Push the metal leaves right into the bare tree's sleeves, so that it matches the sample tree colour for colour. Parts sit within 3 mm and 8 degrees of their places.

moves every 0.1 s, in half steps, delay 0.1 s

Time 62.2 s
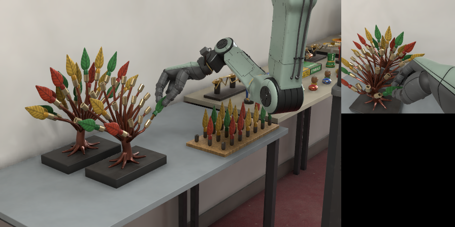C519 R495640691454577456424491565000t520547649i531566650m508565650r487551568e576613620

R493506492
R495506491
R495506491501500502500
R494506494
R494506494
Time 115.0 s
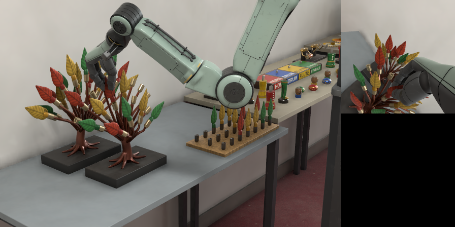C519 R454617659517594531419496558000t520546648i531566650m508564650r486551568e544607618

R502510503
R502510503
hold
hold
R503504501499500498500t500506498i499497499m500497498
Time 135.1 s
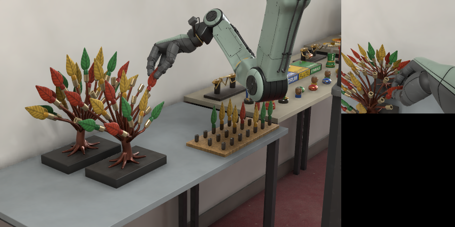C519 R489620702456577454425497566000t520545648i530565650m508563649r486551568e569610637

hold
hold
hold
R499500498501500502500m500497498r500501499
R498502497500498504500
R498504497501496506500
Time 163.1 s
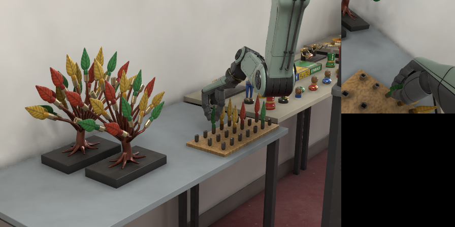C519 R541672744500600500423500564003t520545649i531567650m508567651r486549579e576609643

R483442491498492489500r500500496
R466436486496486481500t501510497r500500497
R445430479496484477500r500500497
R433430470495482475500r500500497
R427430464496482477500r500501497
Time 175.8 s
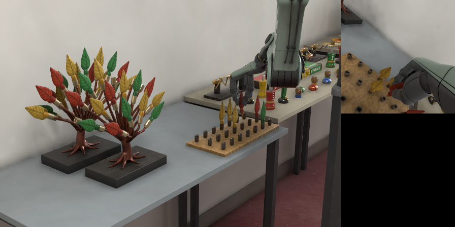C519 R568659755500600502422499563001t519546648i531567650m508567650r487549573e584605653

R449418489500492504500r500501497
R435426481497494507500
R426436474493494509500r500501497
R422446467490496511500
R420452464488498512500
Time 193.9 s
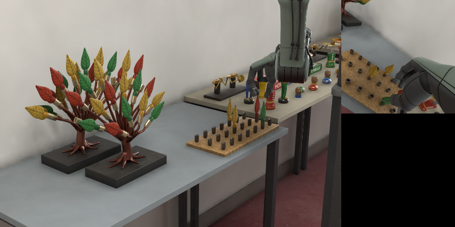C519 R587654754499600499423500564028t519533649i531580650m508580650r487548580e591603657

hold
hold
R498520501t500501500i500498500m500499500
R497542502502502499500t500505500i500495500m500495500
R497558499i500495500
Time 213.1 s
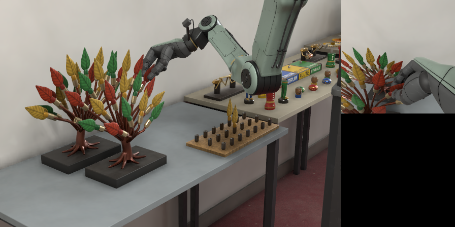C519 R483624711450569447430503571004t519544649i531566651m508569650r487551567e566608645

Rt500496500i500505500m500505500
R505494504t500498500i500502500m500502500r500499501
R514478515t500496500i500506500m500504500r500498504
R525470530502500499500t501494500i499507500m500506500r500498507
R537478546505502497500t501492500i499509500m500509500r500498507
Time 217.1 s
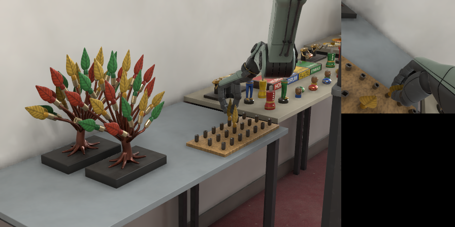C519 R558672764500600500423500564003t519542649i531566650m508564650r487549580e581600663

R497458499499502503500t501512496i499496498m499494497
R487452494494504510500i499495498r500500496
R473454486487506517500t501510497m499494498r500500497
R457458479481506523500r500500497
R445460475480504528500r500501497
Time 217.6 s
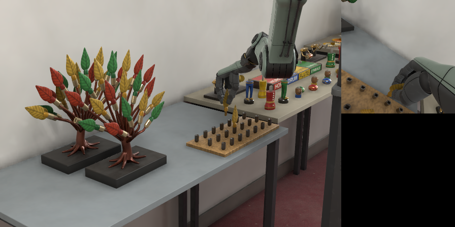C519 R553661761491599494426497567001t520545648i531566650m508564650r487549574e581601662

R438462470478502529500
R431462467477500528500r500501497
R427462464477498528500
R426460463477498528500t500510497r500501497
R425460461477498528500
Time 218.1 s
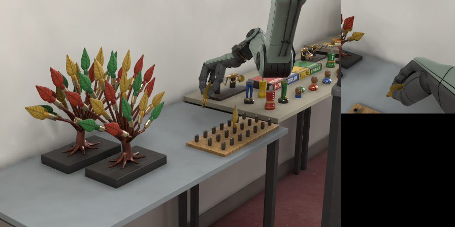C519 R534650751466590474428492569001t520545648i531566650m508563650r487550570e579601663

R424460459477496528500
R425460456476496526500r500501499
R424460455473496525500
R424462455472496524500
R427464455473494521500
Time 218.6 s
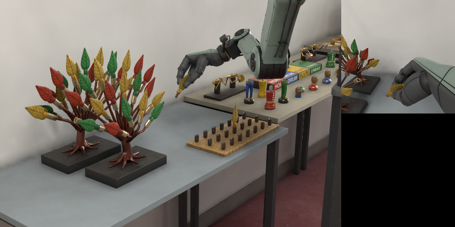C519 R512638738447571453428491568001t519545648i530566650m508563650r487552567e575601662

R428470454474496518500
R435476457474498515500
R453486465479498512500
R471494478484500508500
R486500488
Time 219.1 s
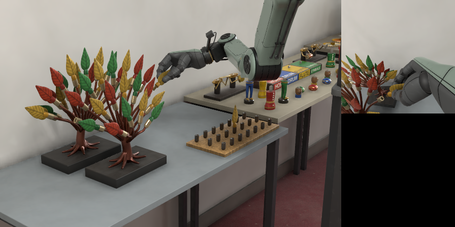C519 R495630726440550438426496567001t519545648i530566650m508563650r487552567e570602660

hold
hold
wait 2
R500500500501498502500
R498502497504496502500
R497502495507496503500
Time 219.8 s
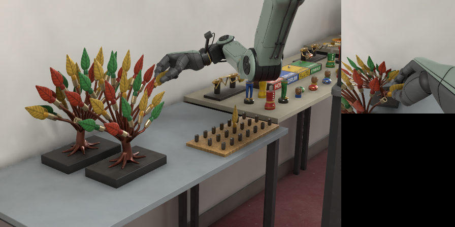C519 R494630725440548436426497567001t519545648i530566650m508563650r487552567e569602659

R497504495508496502500
R497504495508496502500
R496502493505496501500
R496504493505496501500
R496504493505498501500
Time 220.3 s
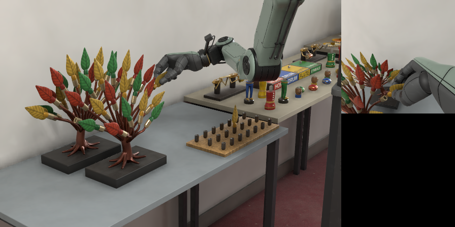C519 R493631724441551437424491564001t519545648i530566650m508563650r487552567e569602659

R495506491504498502500
R495506491
R495506491
R493504492
R493504492
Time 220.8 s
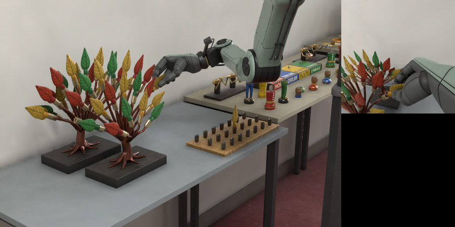C519 R491633722442552438423488562001t519545648i530566650m508563650r487552567e569603658

R494504494
R494506494
R494506494
R495504491
R495504491
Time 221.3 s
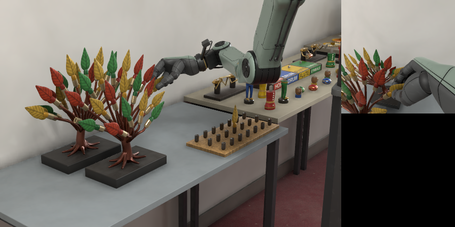C519 R490635720442552438423488563001t519545648i530566650m508563650r487552567e568603656

R493506492
R494504494
hold
hold
R498502497t500505499i500498500m500497499
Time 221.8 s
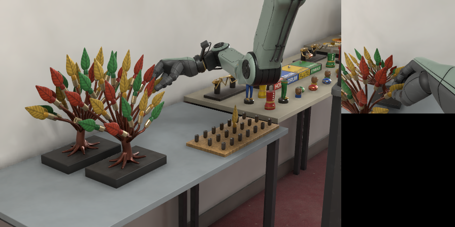C519 R489635719441552438423488563001t519545648i530566650m508563650r487552567e568604655

R500502496t500499500i500500501m500499500
Ri500501500m500501500
hold
R498502497t500500499i500501499m500501500
Rt500499500i500502500m500502500
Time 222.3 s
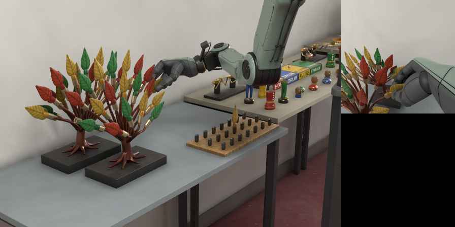C519 R489636718442552438423488563004t519543649i531567650m508565651r487552567e568604655

Rt500496500i500505500m500505500
R506496506t500497500i500503500m500503500
R517484520t500495500i500505500m500507500r500498504
R530476535502502499500t500493500i500507500m500510499r500497507
R540476548505506497500t500493500i500508500m500510499r500497508
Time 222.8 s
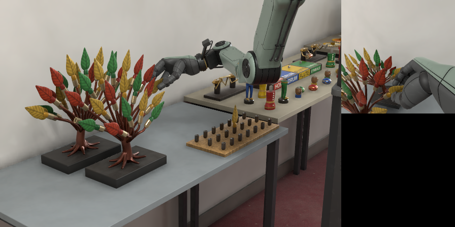C519 R491633721441552438423488563015t519538648i531573650m508572650r487550570e569603656

R551484554508510493500t500496500i500505500r500499507
R568498555513514487500r500500505
R578510549519512484500
R587518536521506480500
R592526524522502478500r500500501
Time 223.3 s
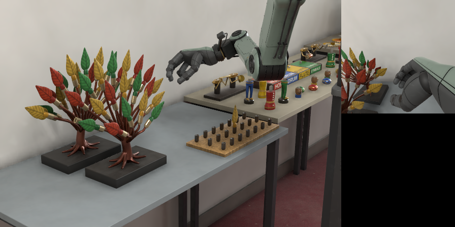C519 R509633736442565451428487568028t519532648i531579650m508580650r487548579e574602660

R592532517521500476500
R591534511518498475500
R590534509518498475500
R591534508517498474500
R591536508517498474500
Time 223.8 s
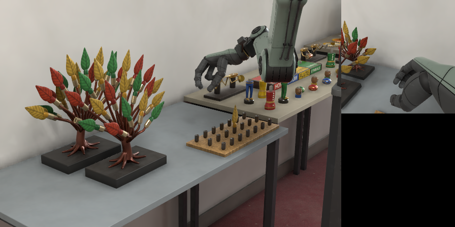C519 R536643741459584465426491567028t519532648i531579650m508580650r487548580e580603658

R587536509517498474500
R581538507515498475500
R568534508513498476500
R549526508512498481500
R529516506507500489500
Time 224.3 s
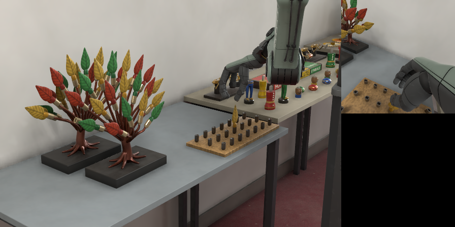C519 R558653744480595478424499565028t519532648i531579650m508580650r487548580e585604656

R513508502503500493500
hold
hold
hold
hold
R498520501t501503500i500498500m500497500
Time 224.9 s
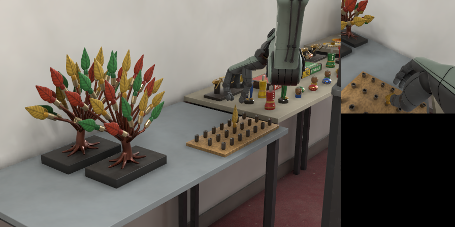C519 R561655745484597480424500565028t519532648i531579650m508580650r487548580e585604655

R498544501499500503500t501505500i500496500m500496500
R498560501t500504500i500496500m500496500
R500564500t500504500i500496500m500495500
R499554498t500503500i500496500m500495500
R500538500t500503500i500496500m500495500
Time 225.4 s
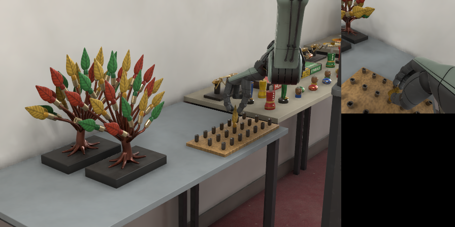C519 R561667745482596479423500564018t520537648i531575650m508575650r487548580e585604656

R500520500t500503500i500496500m500495500
Rt500504500i500496500m500495500
Rt500504500i500495500m500495500
Rt500504500i500495500m500495500
R500500500t500504500i500495500m500495500
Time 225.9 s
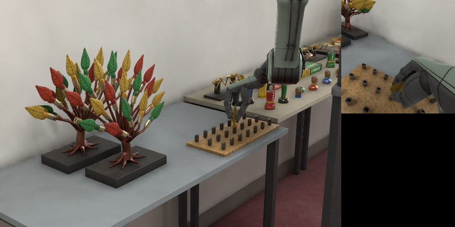C519 R561672745483596480424500564006t520543648i531568650m508566650r487548580e585604657

Rt499500500m500499500
Rt500504499i499499499m500499499r500500499
Rt501509497i499498498m500497498r500500497
Rt501511496i499497498m500496497r500500496
R500496500r500500496
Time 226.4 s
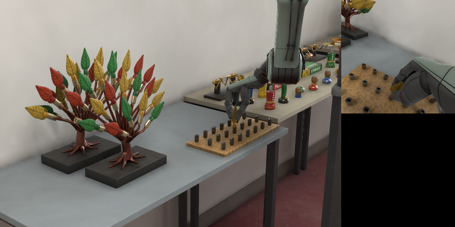C519 R561672745483596480424500564002t520544649i530566650m508564650r487548578e585604657

R499476498i499495499m499495498r500500497
R497458499501500497500r500500497
R490454499497494488500r500501497
R481456500492486479500
R471458501491482473500r500501497
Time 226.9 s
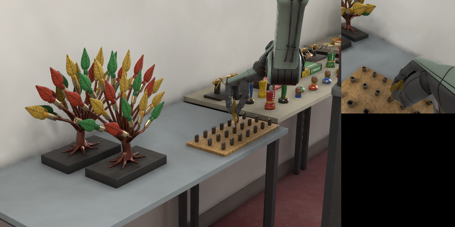C519 R560665744487597479423503563001t520545648i530565650m508564650r487549573e584604656

R461460500490482471500
R454458497490484468500r500501497
R450456495494486466500
R445452493496490465500
R438450490497492464500r500501499
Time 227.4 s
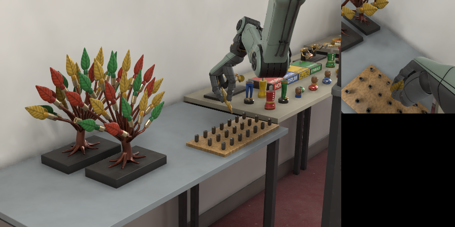C519 R551653744519594472419531550001t520545648i530565650m508564650r487550569e575600664

R432446487502492464500
R426444486505494465500
R421440482509498464500
R418438479513500467500
R416440476518502471500
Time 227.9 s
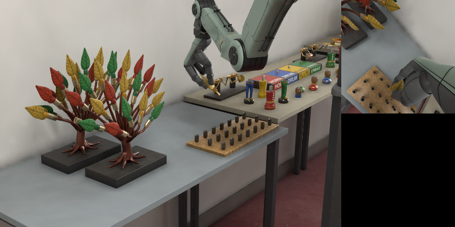C519 R533637740551583477432556547001t520545648i530565650m508564650r487551568e558596666

R415440474521504473500
R415438471525504476500
R416440469527506479500
R417440466528506485500
R417442463530504487500
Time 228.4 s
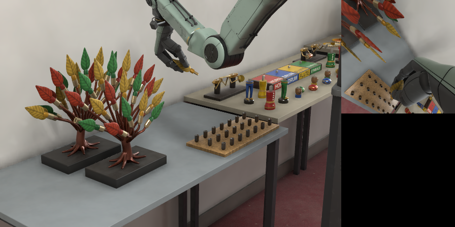C519 R510620733570571491448558563001t520545648i530565650m508564650r487551568e539592662

R417442459532504490500
R418444456532504495500
R418448453529502499500
R419450451529502501500
R422452447530502503500
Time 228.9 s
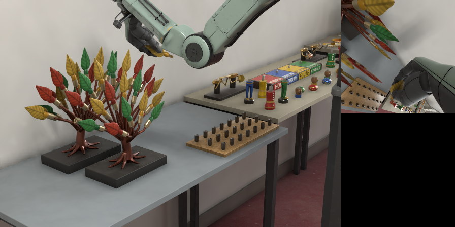C519 R487603722574566509454540580001t520545648i530565650m508564650r487551568e524588652

R422456444529500506500
R422462440526498508500
R423464434525498511500
R424470431523496512500
R426474430522494513500
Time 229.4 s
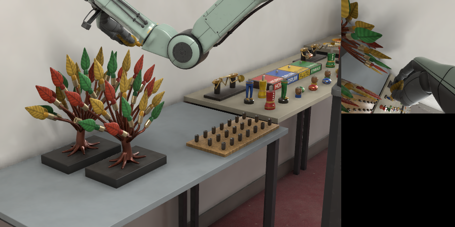C519 R465592706569567527453513587001t520545648i530565650m508564650r487551568e513585639

R426480428520492514500
R427486425516492516500
R428494422515490517500
R430500423512488516500
R434510421508486514500
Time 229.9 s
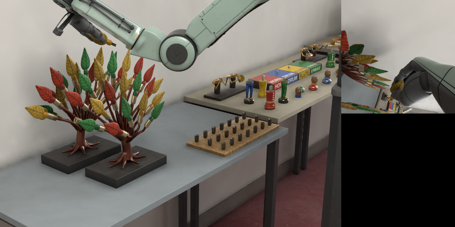C519 R444587686557569545446490584001t520545648i530565650m508564650r487551568e507583624

R434520421505484513500
R436530424503482512500
R440536424501482509500
R445544423498482508500t500509498i499495498
R449552426497482507500
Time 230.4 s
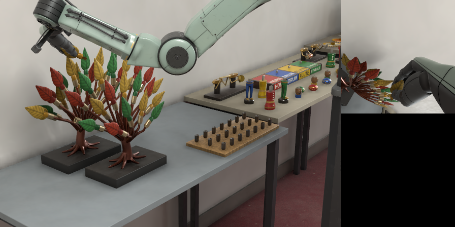C519 R425593665541572556436480574001t520545648i530565650m508564650r487551568e505582613

R454562432494482501500
R461570435493482500500
R475578438491484496500
R488586442490486492500
R505588453494492485500
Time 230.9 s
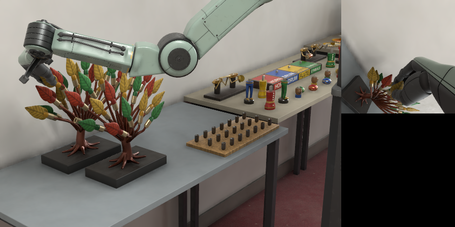C519 R413611645532575558425483563001t519545649i530565650m508564650r487551568e505582605

R519582461495496480500
R522562475499498482500
R521540488501500486500
R511520496
hold
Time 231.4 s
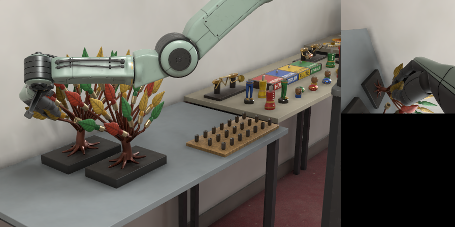C519 R417630636541571558421496561001t519545649i530565650m508564650r487551568e504580601

hold
R501498502
hold
hold
hold
